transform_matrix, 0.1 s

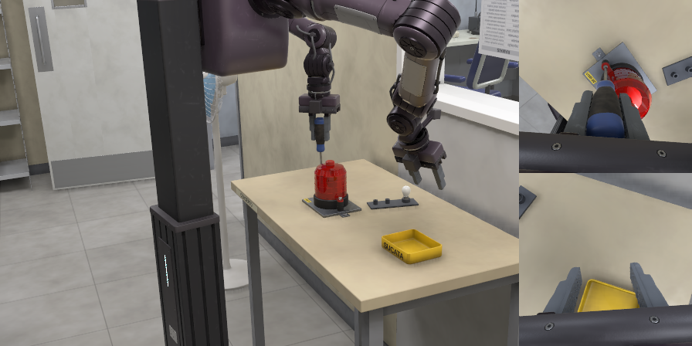R 428 -247 944, 48 13 -87, 26 -97 0, 55. L 400 171 977, 0 0 -100, 61 -79 0, 29. Base. Camera -651 -1378 1476, 45 84 -31, 87 -49 -5
right matrix: 0.837 0.258 0.482 0.428 0.225 -0.966 0.126 -0.247 0.498 0.003 -0.867 0.944; gripper: 0.055
left matrix: 0.793 0.609 0.001 0.400 0.609 -0.793 0.001 0.171 0.001 0.000 -1.000 0.977; gripper: 0.029
base: 0.000 0.000 0.000

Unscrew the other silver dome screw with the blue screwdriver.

right matrix: 0.837 0.258 0.482 0.428 0.225 -0.966 0.126 -0.247 0.498 0.003 -0.867 0.945
left matrix: 0.986 0.168 0.000 0.400 0.168 -0.986 0.001 0.171 0.000 -0.001 -1.000 0.978; gripper: 0.000
